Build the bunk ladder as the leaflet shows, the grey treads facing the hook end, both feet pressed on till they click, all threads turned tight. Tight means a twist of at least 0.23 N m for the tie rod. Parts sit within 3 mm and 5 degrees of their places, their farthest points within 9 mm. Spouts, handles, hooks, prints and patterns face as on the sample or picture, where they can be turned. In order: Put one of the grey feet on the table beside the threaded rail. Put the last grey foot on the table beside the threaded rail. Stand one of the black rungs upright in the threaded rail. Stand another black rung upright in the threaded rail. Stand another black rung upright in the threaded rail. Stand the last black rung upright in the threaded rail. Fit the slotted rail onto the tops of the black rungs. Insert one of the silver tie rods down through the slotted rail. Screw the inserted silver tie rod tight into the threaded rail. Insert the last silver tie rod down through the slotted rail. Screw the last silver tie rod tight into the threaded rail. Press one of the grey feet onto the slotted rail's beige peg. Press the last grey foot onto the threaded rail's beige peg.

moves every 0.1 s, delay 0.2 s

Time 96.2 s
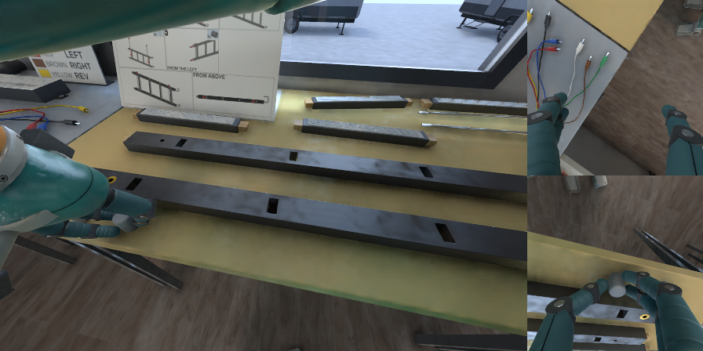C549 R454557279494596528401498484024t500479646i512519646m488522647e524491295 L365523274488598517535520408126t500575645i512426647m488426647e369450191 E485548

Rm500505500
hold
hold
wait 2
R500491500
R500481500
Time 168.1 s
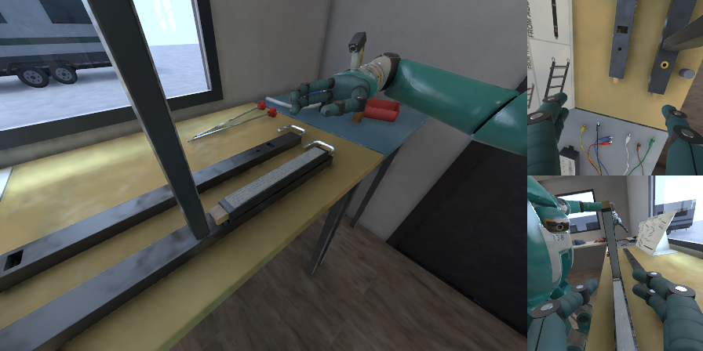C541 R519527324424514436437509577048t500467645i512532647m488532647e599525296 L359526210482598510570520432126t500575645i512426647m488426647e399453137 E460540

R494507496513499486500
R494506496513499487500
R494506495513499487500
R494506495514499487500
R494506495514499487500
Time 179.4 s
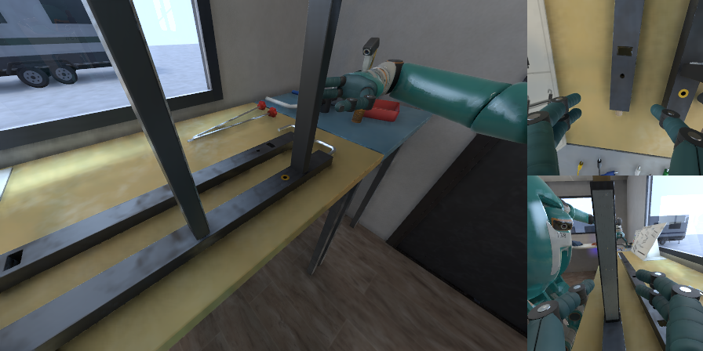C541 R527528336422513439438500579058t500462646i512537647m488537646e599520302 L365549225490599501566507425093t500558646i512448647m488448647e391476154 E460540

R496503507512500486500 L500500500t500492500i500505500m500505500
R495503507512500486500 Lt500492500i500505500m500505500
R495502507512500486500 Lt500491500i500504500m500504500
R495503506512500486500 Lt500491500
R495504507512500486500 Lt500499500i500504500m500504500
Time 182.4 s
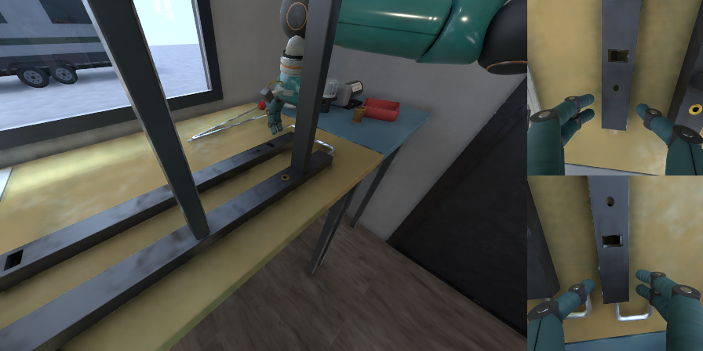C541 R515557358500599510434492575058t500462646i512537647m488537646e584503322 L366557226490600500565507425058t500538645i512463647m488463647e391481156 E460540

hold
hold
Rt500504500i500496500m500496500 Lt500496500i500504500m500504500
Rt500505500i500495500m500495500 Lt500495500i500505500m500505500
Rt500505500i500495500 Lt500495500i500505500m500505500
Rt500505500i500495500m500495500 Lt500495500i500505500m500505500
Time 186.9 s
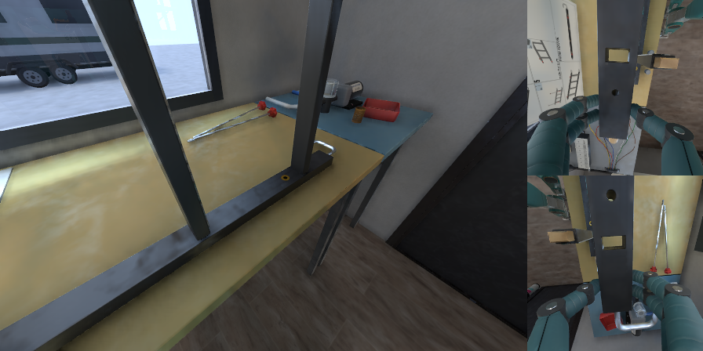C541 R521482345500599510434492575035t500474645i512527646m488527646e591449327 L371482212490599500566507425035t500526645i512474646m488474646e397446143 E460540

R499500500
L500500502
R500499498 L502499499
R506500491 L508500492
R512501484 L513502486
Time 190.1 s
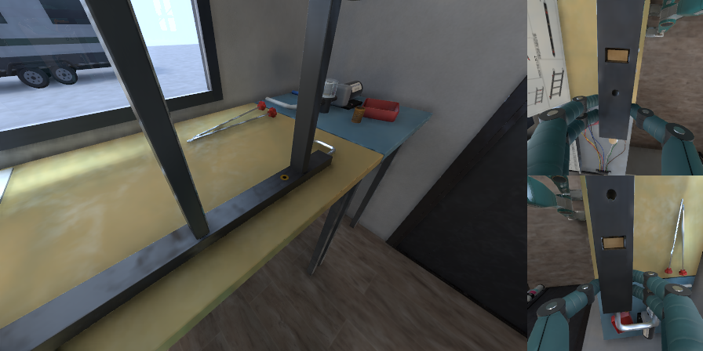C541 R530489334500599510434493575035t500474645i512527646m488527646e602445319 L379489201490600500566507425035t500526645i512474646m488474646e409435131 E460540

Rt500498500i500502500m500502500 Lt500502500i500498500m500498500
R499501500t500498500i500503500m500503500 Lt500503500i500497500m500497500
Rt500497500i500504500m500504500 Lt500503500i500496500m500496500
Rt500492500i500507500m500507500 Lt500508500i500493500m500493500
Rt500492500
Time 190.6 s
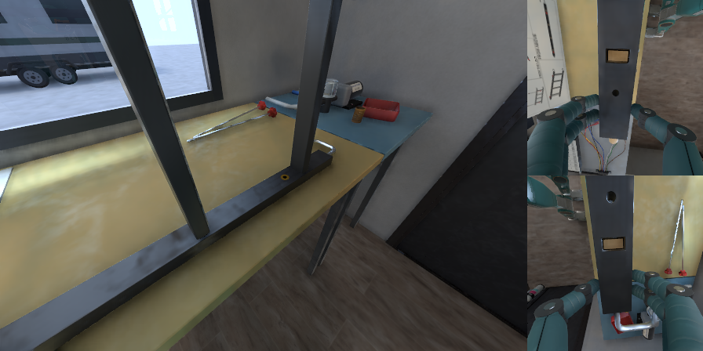C541 R530489334500599510434492575041t500471645i512529647m488529646e602444319 L379489201490600500566507425041t500529645i512471646m488471646e409435130 E460540

Rt500494500i500504500m500504500
hold
Lt500500501
hold
hold
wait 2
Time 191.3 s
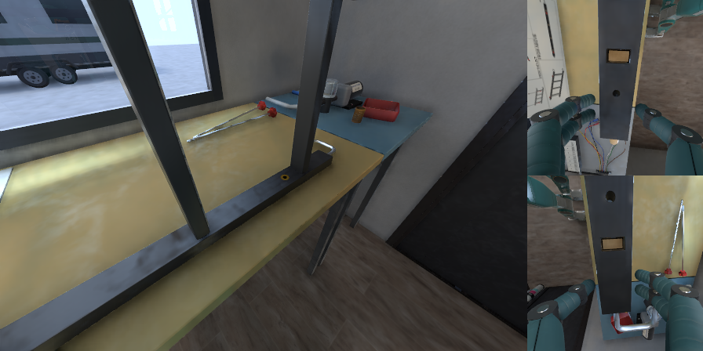C541 R529489334500599510434492575055t500463645i512535647m488535646e602445319 L379489201490600500566507425055t500536646i512465646m488465646e409436130 E460540

L500501500
R500501500 L500502500
hold
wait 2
R500490500 L500490500
R500480500 L500479500
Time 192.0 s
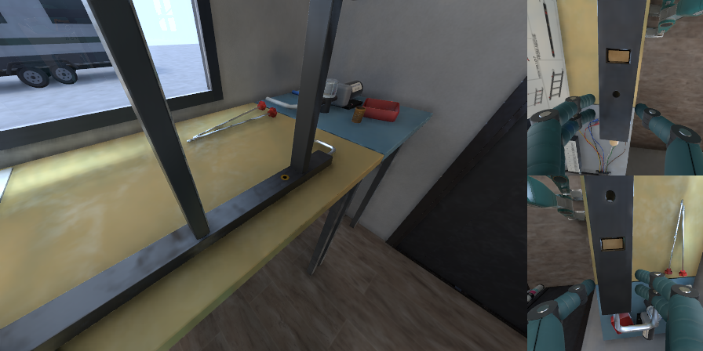C541 R529490334500599510434492575055t500463645i512535647m488535646e602445319 L379490201490600500566507425055t500536646i512465646m488465646e409436130 E460540

R500475500 L500475500
R500478500 L500478500
R500487500 L500487500
L500496500
hold
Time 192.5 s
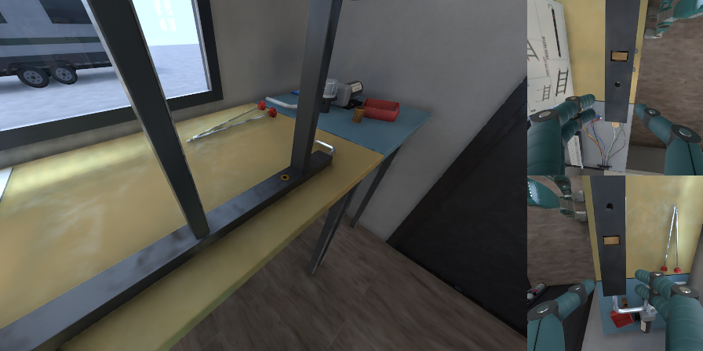C541 R529479334500599510434492575055t500463645i512535647m488535646e600444321 L379479201490600500566507425055t500536646i512465646m488465646e408436132 E460540

R500500500
hold
B500498501
B499495503
B499492505
B499488507
B498485510
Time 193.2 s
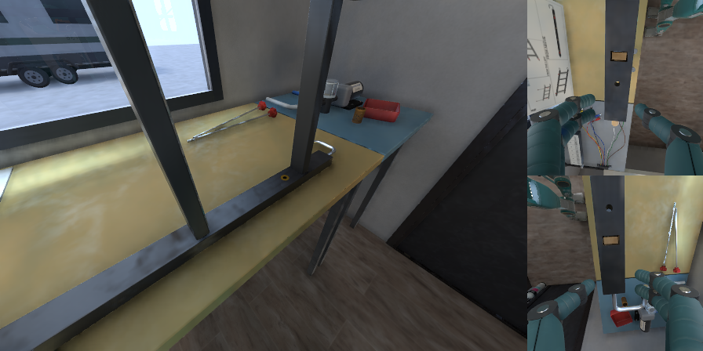C541 R529479334500599510434493575055t500463645i512535647m488535646e600444321 L379479201491600500566507425055t500536646i512465646m488465646e408436132 E460540

B497482512
B497479513
B497476515
B497474517
B497471518
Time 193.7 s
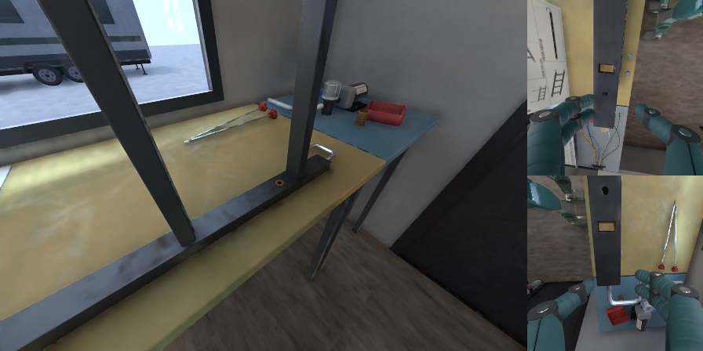C541 R529479334500599510434492575055t500463645i512535647m488535646e601444322 L379479201490600500566507425055t500536646i512465646m488465646e409436132 E460540

B497469519
B496467521
B496465522
B496464523
B496463524
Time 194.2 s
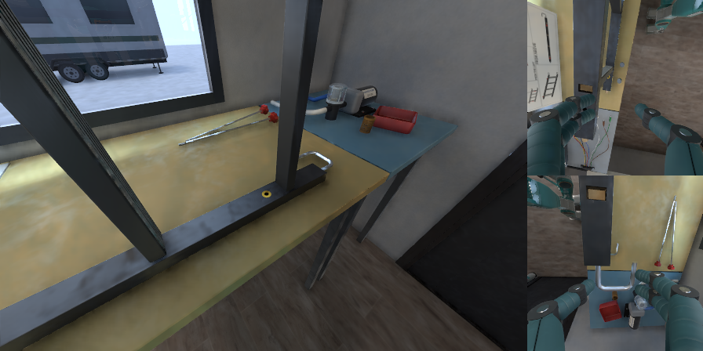C541 R529479334500599510434493575055t500463645i512535647m488535646e601444323 L379479201490600500566507425055t500536646i512465646m488465646e410436132 E460540

B496462525
B495461525
B495461525
B496461524
L500500500 B496461524
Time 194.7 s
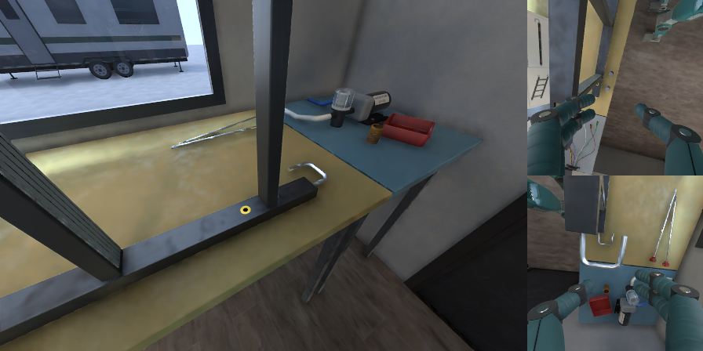C541 R529479334500599510434493575055t500463645i512535647m488535646e601444323 L379479201490600500566507425055t500536646i512465646m488465646e410436132 E460540

B496462524
B496463524
B496465523
B496466522
B496467520
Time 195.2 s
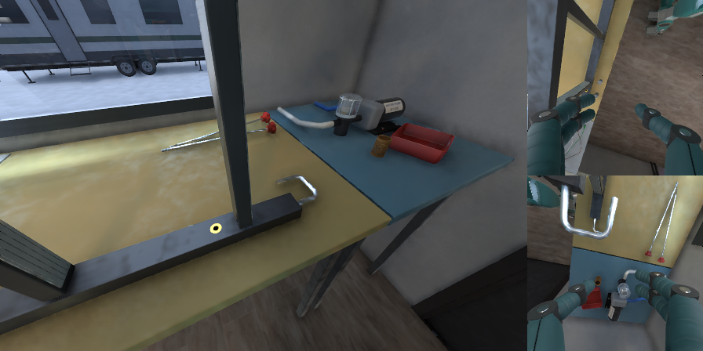C541 R529479334500599510434493575055t500463645i512535647m488535646e601444322 L379479201490600500566507425055t500536646i512465646m488465646e410436132 E460540

B496469519
B496472518
B497475517
B497477515
B498480513
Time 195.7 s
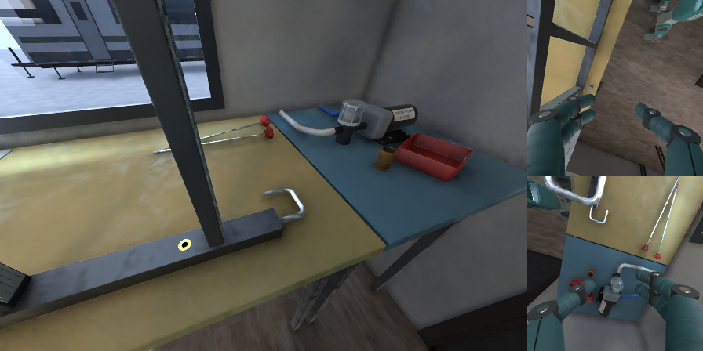C541 R529479334500599510434493575055t500463645i512535647m488535646e600444322 L379479201490600500566507425055t500536646i512465646m488465646e409436132 E460540

B498483511
B498486509
B498489506
B499492504
B500496503
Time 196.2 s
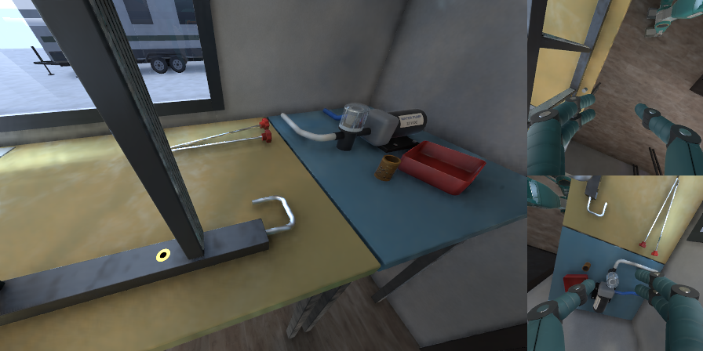C541 R529479334500599510434493575055t500463645i512535647m488535646e600444321 L379479201490600500566507425055t500536646i512465646m488465646e408436132 E460540

hold
hold
hold
hold
hold
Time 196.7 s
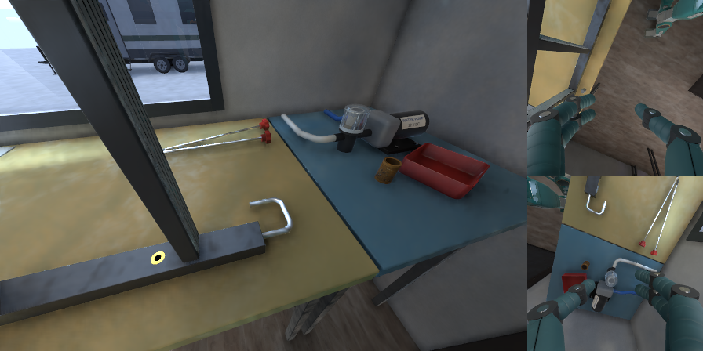C541 R529479334500599510434493575055t500463645i512535647m488535646e600444321 L379479201490600500566507425055t500536646i512465646m488465646e408436132 E460540

hold
hold
R495505503500492500500t500503500i500498500m500497500 L509499509500508500500
R491511506501484501500t500506500i500495500m500496500 L519497519500516500500
R489514508501482501500t500503500i500498500m500498500 L522497523500519500500
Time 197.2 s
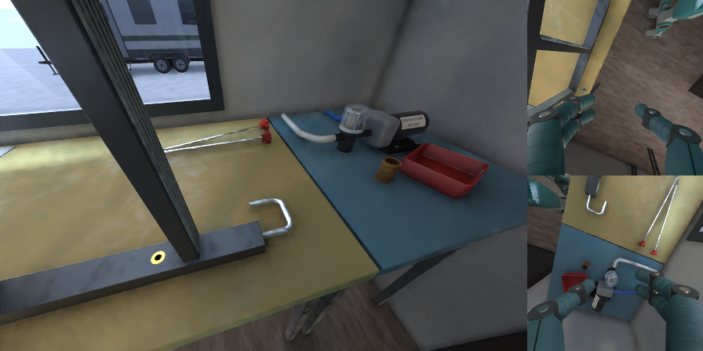C541 R529479334500599510433492574055t500463645i512535647m488535646e600444321 L379479202490600500565507424055t500536646i512465646m488465646e407436132 E460540

R488512508501482501500t500508499i500493499m500494499 L521497522501519501500
R488512508501482501500t500499500i500501500m500500501 L520498520501519501500
R489513508501481501500i500501500 L519498519500519500500
R489513508501481501500m500502501 L519497520500519500500
R490513508502482501500t500498501m500501500 L519497520501518501500
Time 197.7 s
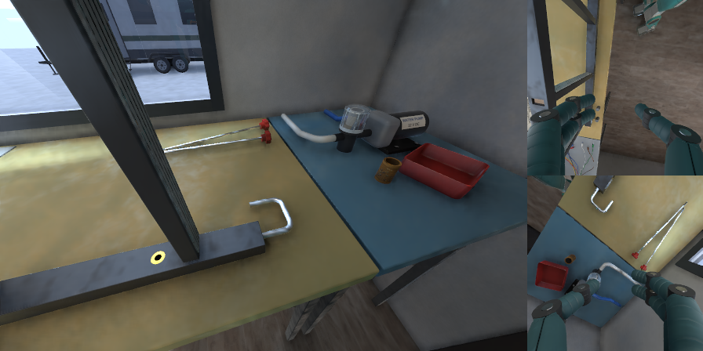C541 R522487339494599511410490543047t500468645i512532646m488532647e597448324 L392478215491599505530508405055t500536646i512465646m488465646e398444142 E460540

R490514508502482501500 L521498521501518501500e489507524
R490515507502482501500 L522497521500519501500e491501524
R489516508502482501500 L520497521500519501500e493498523
R489516509502482501500 L519497520501518501500e495496520
R489519509502482500500 L519499520501518501500e496496522
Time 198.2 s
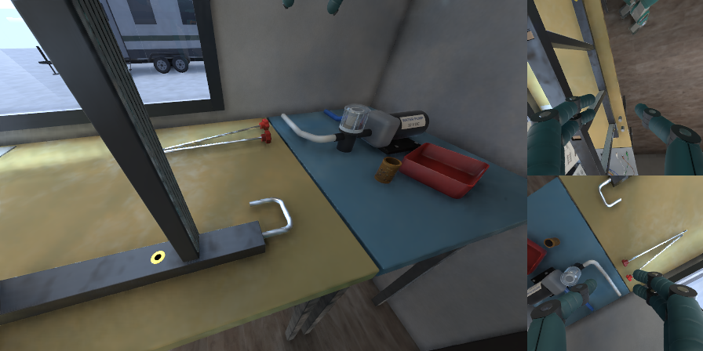C541 R517494342489599511402488513050t500466646i512533646m488533647e596452325 L402476226491599508499508400055t500536646i512465646m488465646e393447152 E460540

R489517509503482501500 L519497520501519502500e497493519
R490516508504482501500 L520497520501519502500
R492518507503482500500 L521499521500519502500e497496527
R492515508503482500500 L522496523501518502500e498494526
R493515508503482500500 L522496523501518502500e499495528
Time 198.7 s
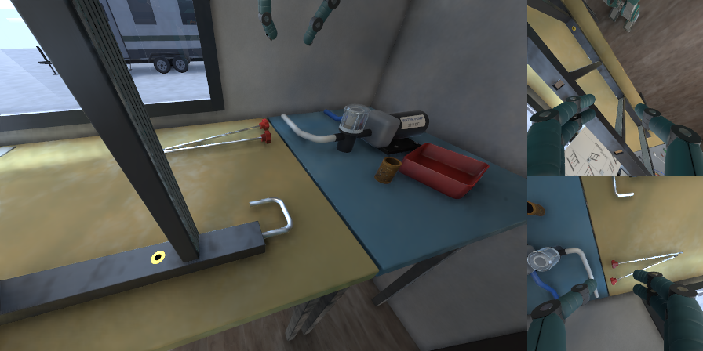C541 R511504347485598511404488475050t500466646i512533646m488533647e592459328 L413475238491599513460508409055t500536646i512465646m488465646e390444167 E460540

R493517507504481501500 L522498522501519502500
R494516507504482501500 L522497522501519503500e501495528
R495515507504482500500 L521497522501518503500e504490525
R495517506504482500500 L520497521501518503500e504493525
R495517507504482500500 L519497520502518503500
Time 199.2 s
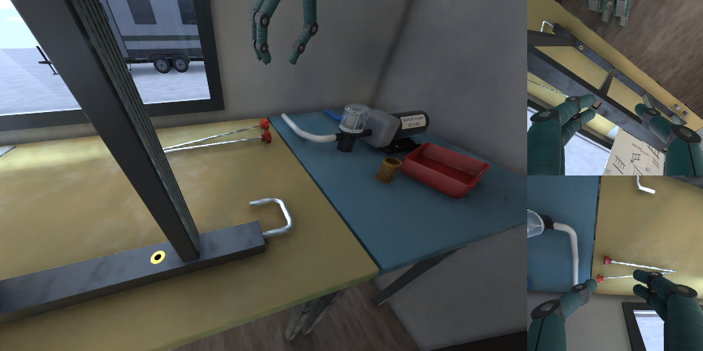C541 R507513351481598511418490443050t500466646i512533646m488533647e591463329 L425473251492598517431506428055t500536646i512465646m488465646e391441183 E460540

R496520507504482499500 L519499519501518503500
R496518507504482500500 L520496520501519503500
R497520507504482500500 L520497521501519503500
R497521507505483500500 L521497522501518504500
R497521507505483500500 L520497521501517504500
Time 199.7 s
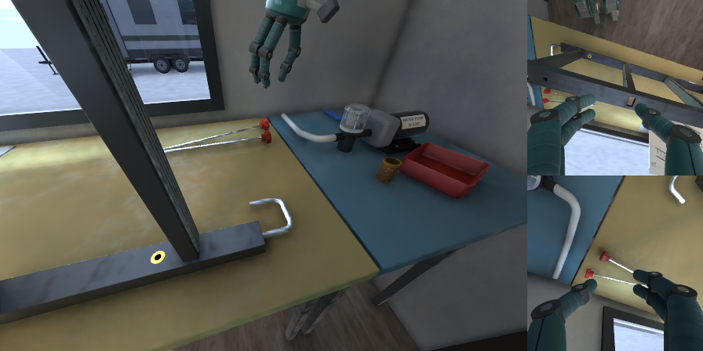C541 R505523355477597510443495418050t500466646i512533646m488533647e590469329 L436471262493598521410503456055t500536646i512465646m488465646e393440197 E460540

R498520507505482499500 L513498513501511502500
R498520507505482499500e498505500
R497518505505482499500
R498517506505482499500
R499519505504483499500
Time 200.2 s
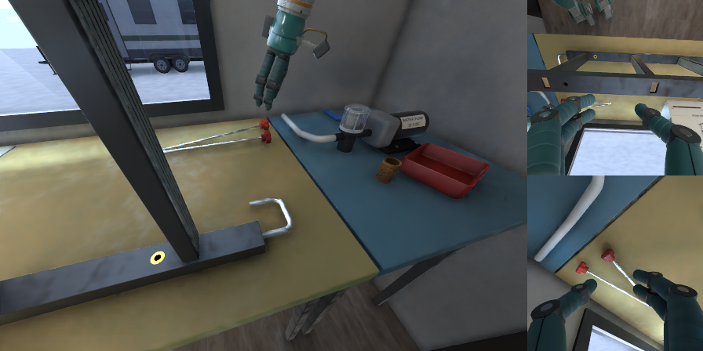C541 R503534359475596511473504404050t500466646i512533646m488533647e589473329 L441471268493597523404500472055t500536646i512465646m488464646e396440205 E460540

R499518506505483499500
R498518506505482499500
R498518506505482499500 L500500500
R499518506505483499500
R499516505505484499500
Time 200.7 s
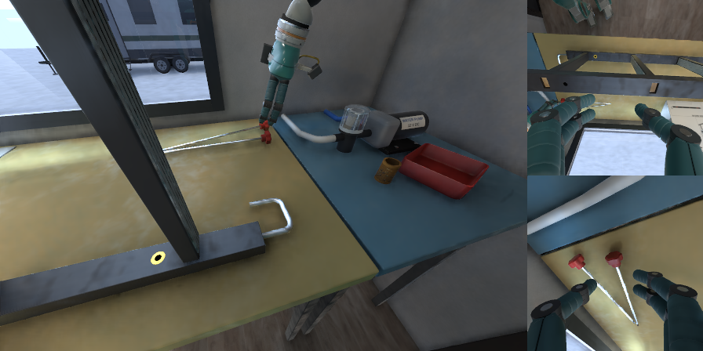C541 R502544362473596510507513401050t500466646i512533646m488533647e587478329 L441471268493597523404500472055t500536646i512465646m488464646e396440205 E460540

R499510503504490499500
hold
R500500500
R500500500500500500500
hold
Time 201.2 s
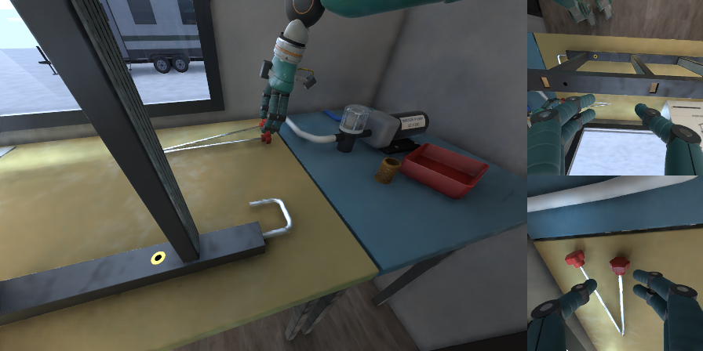C541 R502549363473596511522518404050t500466646i512533646m488533647e586480329 L441471268493597523404500472055t500536646i512465646m488464646e396440205 E460540

R502500501
R510501503499499499500
R518501505499498499500
R515501504500498499500
hold
hold
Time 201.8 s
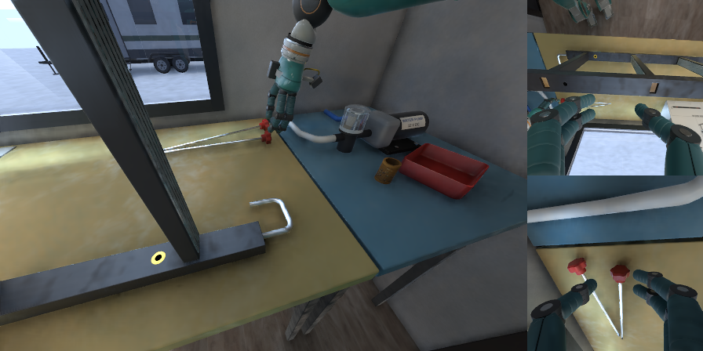C541 R507549365474596510525517405050t500466646i512533646m488533647e589479328 L441471268493597523404500472055t500536646i512465646m488464646e396440205 E460540

hold
hold
R499509500
R498519501500501500500
R499520500
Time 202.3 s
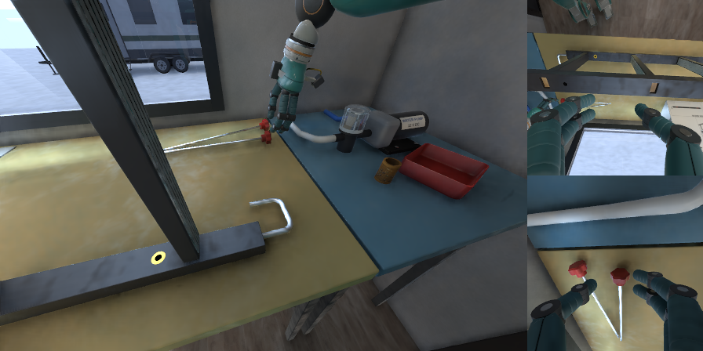C541 R507551365474596510525517405050t500466646i512533646m488533647e589479328 L441471268493597523404500472055t500536646i512465646m488464646e396440205 E460540

R499514500
R500512500
R500512500
R500507500
hold
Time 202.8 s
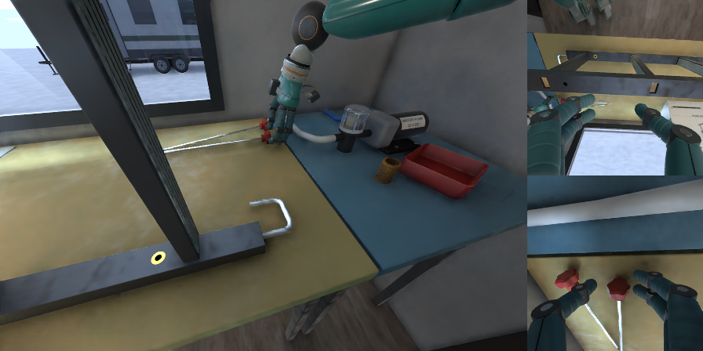C541 R507559365474596510524517404050t500466646i512532646m488533647e587484328 L441471268493597523404500472055t500536646i512465646m488464646e396440205 E460540

Rt500505500i500497501m500495500
Ri500496501
Rt500506500m500494500
Rt500506500i500495501m500494500
Rt500506500i500495500m500494500
Rt500506500i500495500m500494500
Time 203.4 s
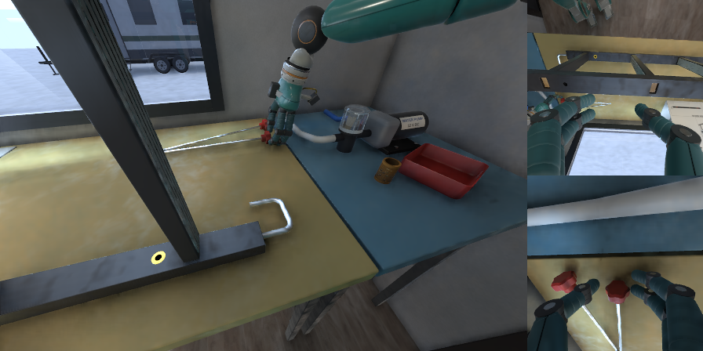C541 R507559365474596510524516404041t500471646i512529647m488528647e587484328 L441471268493597523404500472055t500536646i512465646m488464646e396440205 E460540

Rt500506500i500495500m500494500
Rt500506500i500495500m500494500
Rt500506499i500495500m500494499
Rt500506499i500495500m500494499
Rt500505500i500496500m500494500
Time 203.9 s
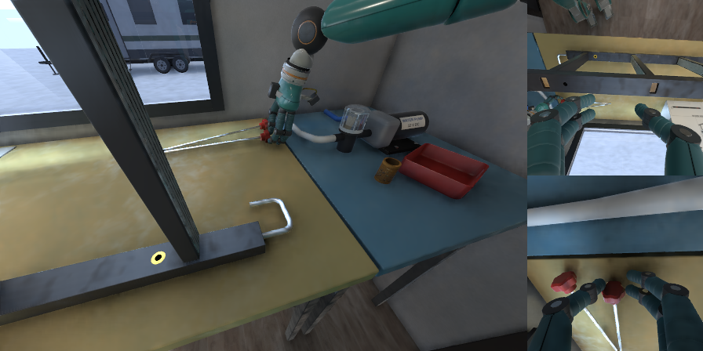C541 R507560365474596510524517404024t500480646i512522646m488520647e587484328 L441471268493597523404500472055t500536646i512465646m488464646e396440205 E460540

Rt500504500i500496500
R500500500t500504500i500496500m500495500
Rt500505500i500496500m500494500
Ri500496500m500494500
Rt500504500i500495500m500495500
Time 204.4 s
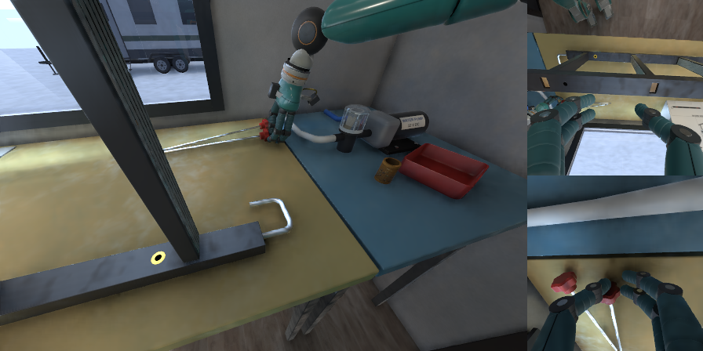C541 R507560365474596510524517404011t500487645i512517646m488513647e587484328 L441471268493597523404500472055t500536646i512465646m488464646e396440205 E460540

Rt500505500m500494499
Ri500495500
Rt500504500i500495500m500496500
Ri500495500
Ri500495500
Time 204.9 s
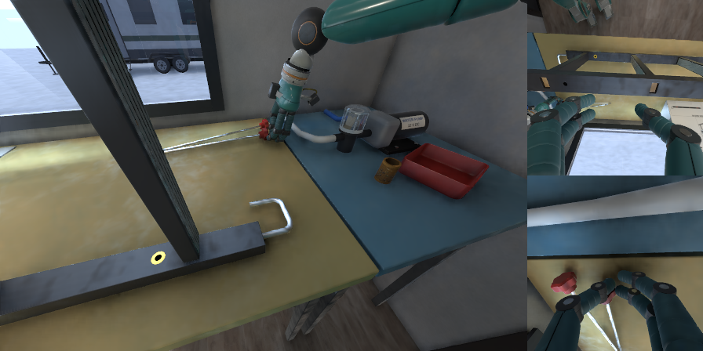C541 R507560365474596510524517404000t500493645i512511646m488506646e587484328 L441471268493597523404500472055t500536646i512465646m488464646e396440205 E460540

Ri500499500
Rt500513494i500491496m500489495
Rt500523486i500484491m500481490
Rt500528481i500479488m500477486
Rt500523485i500483491m500480489
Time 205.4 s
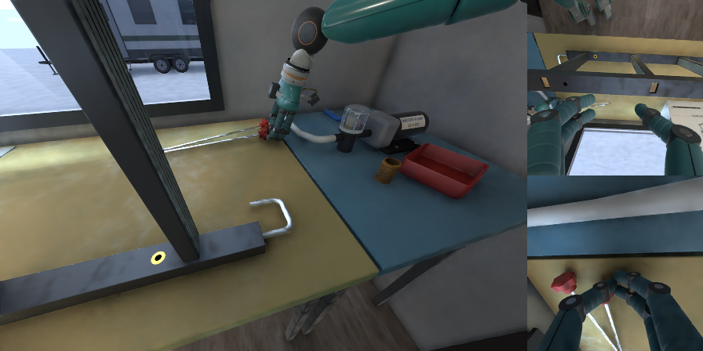C541 R507560365474596510524517404000t500497645i512505646m488503647e587484328 L441471268493597523404500472055t500536646i512465646m488464646e396440205 E460540

Rt500524483i500481489m500479487
Ri500481489
Rt500522484m500480488
Rt500519487i500484491m500483490
Rt500513491i500489495m500488494
Rt500508494i500493497m500492496
Rt500503497i500498499m500496498
Rt500499500i500502501m500501500
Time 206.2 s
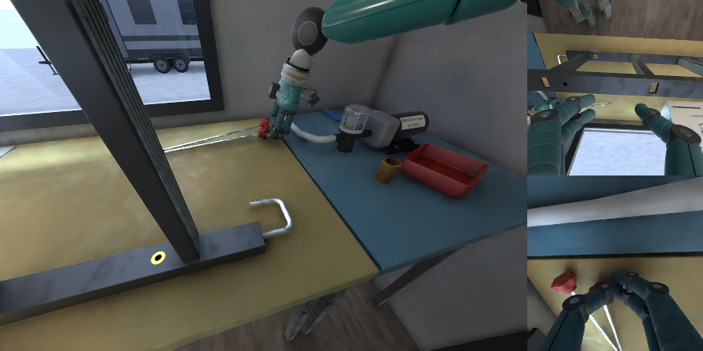C541 R507560365474596510524517404000t500501642i512503644m488500645e587484328 L441471268493597523404500472055t500536646i512465646m488464646e396440205 E460540

Rt500496501i500504501m500503501
Rt500496501i500504501
Ri500503501m500502501
Rm500502501
Rt500497501
Rm500503501
hold
Rt500497500
hold
R500498500t500496500m500504501
R500491500t500490502i500505501m500511502
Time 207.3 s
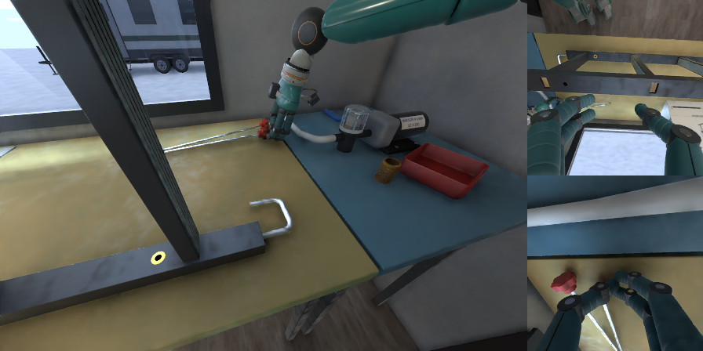C541 R507560365474596510524517404000t500497642i512507646m488502646e587484328 L441471268493597523404500472055t500536646i512465646m488464646e396440205 E460540

R499483501t500478503i500516501m500522503
R496482503501498501500t500473502i500522501m500526501
R493486505501497501500i500519500m500521500
R491490507500496500500
R490494508500495500500t500497500m500505499
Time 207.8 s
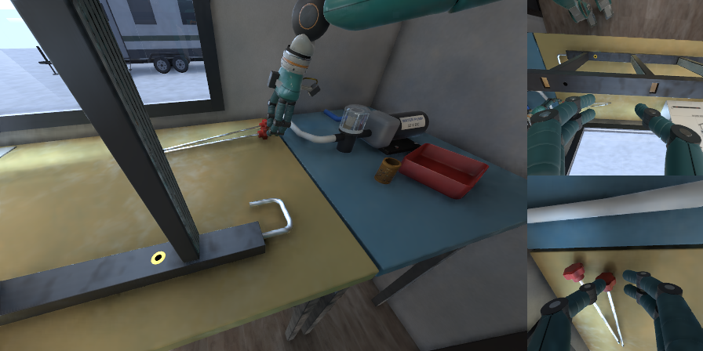C541 R506553366473596511526518405032t500474645i512522647m488524648e588482329 L441471268493597523404500472055t500536646i512465646m488464646e396440205 E460540

R490496508500495500500
R491496508501496500500m500500499
R494498505501497500500m500499500
Rt500501501m500499500
R500500500
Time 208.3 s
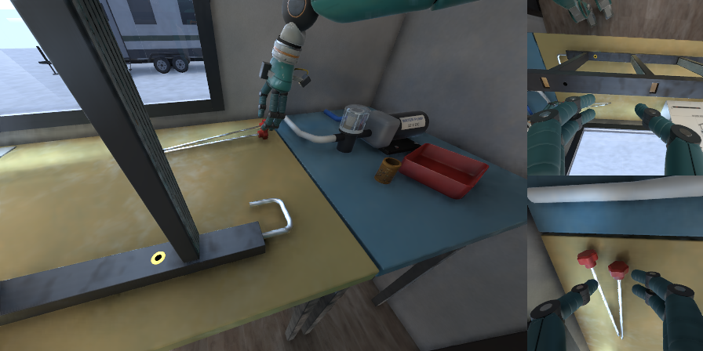C541 R500550370472596509533518408046t500468645i512530647m488531647e582482330 L441471268493597523404500472055t500536646i512465646m488464646e396440205 E460540

Rt500501501i500499500m500499500
R500501500
R500510500
R500518500499501499500
R500518500
R500513500
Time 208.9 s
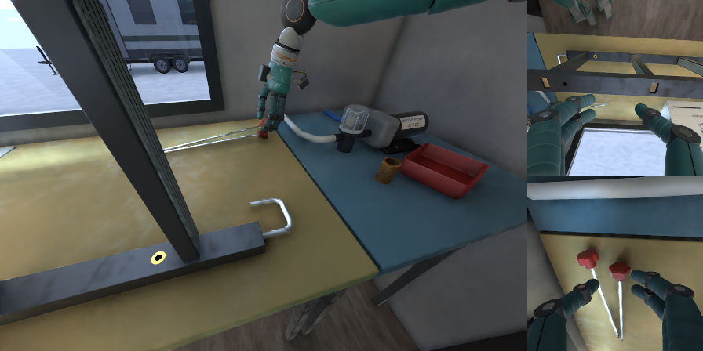C541 R500554370473596509533518407044t500469646i512530647m488530647e581484330 L441471268493597523404500472055t500536646i512465646m488464646e396440205 E460540

R500512500
R500512500
R500507500
Rt500505500i500496500m500495500
Rm500494500
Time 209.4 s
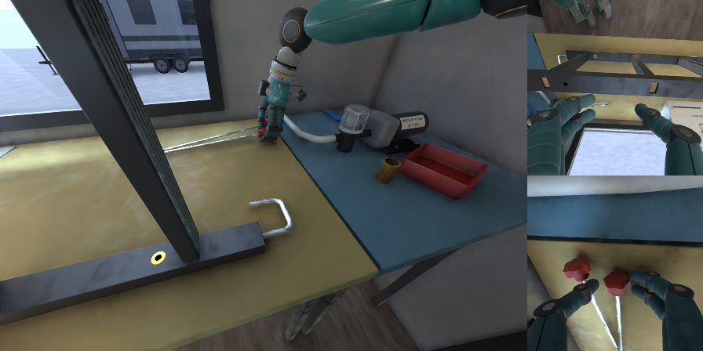C541 R500560370473596509533518407044t500469646i512529646m488530647e580487330 L441471268493597523404500472055t500536646i512465646m488464646e396440205 E460540

Rt500506500i500496501
Rt500506500i500496501m500494500
Rt500505500i500496501m500494500
Rt500506500i500496501m500494500
Rt500500499i500501501m500494500
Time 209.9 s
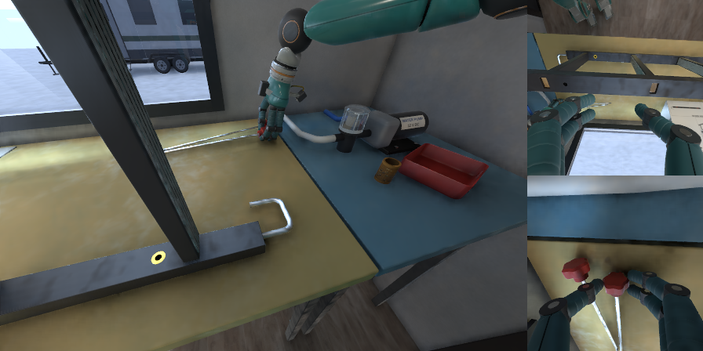C541 R500560370473596508533517407030t500476646i512524646m488522647e580487330 L441471268493597523404500472055t500536646i512465646m488464646e396440205 E460540

Ri500501500m500494499
Rt500499499m500494499
Rt500502500i500499500m500499500
Rt500515496i500489498m500491497
Rt500528489i500480494m500482492
Rt500535482i500474490m500474487
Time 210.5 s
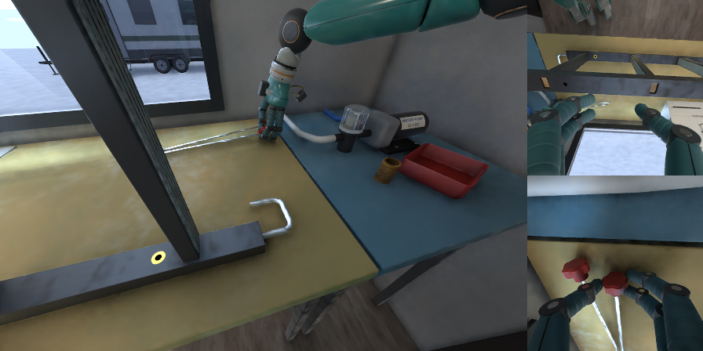C541 R500560370473596508533517407028t500475646i512524646m488518647e580487330 L441471268493597523404500472055t500536646i512465646m488464646e396440205 E460540

Rt500533482
Rt500533482i500474490m500474488
hold
Rt500532483
R501500500
R501490500
R500479499
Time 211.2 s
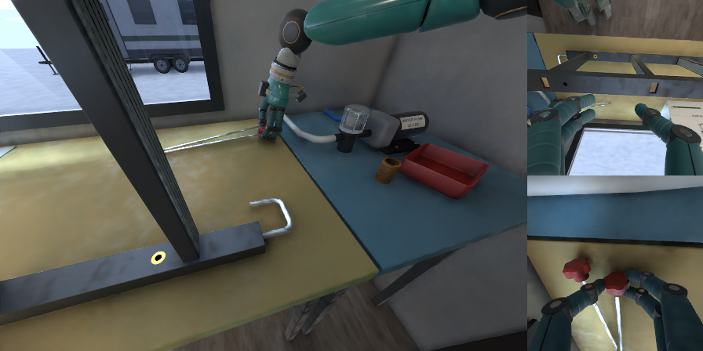C541 R500560370473596509533518407023t500479645i512522646m488516646e580487330 L441471268493597523404500472055t500536646i512465646m488464646e396440205 E460540

R499472499499501501500t500527487i500478492m500478490
R499471497497503501500t500525489i500480493m500480492
R499466492495508502500t500528487i500478492m500477490e506481502
R498462487492512503500t500531484i500475490m500475488
R498461485490514503500t500532483i500474490m500473488
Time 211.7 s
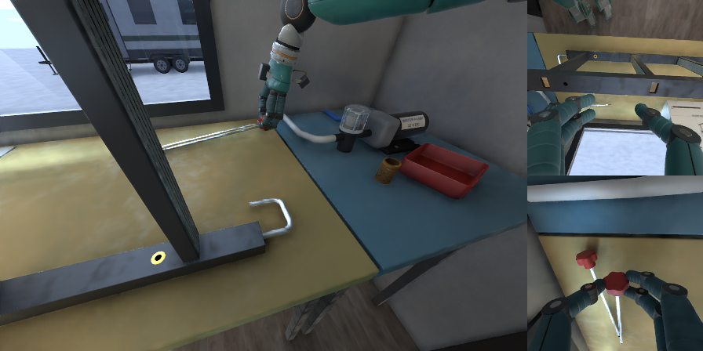C541 R500548369473596507530515406023t500479645i512522646m488517646e582480331 L441471268493597523404500472055t500536646i512465646m488464646e396440205 E460540

R498462484489515503500
R498463484489515503500
R498463484489515503500
R498463485489515502500
R497463484489515502500
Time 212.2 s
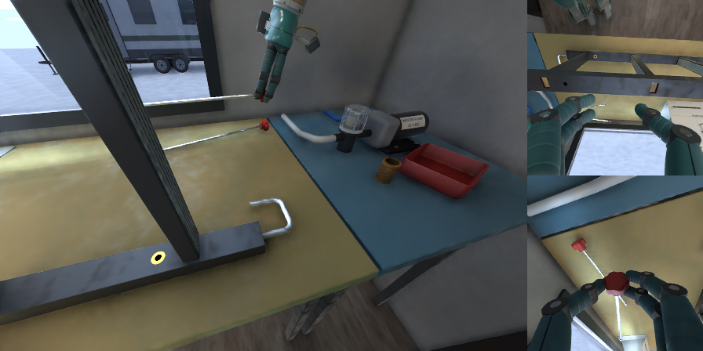C541 R499527360468595498502498400023t500479645i512522646m488516647e586471331 L441471268493597523404500472055t500536646i512465646m488464646e396440205 E460540

R497463484488515502500
R498464484488514502500
R498463485488514501500e502484499
R498463485488514500500
R498463485488514500500
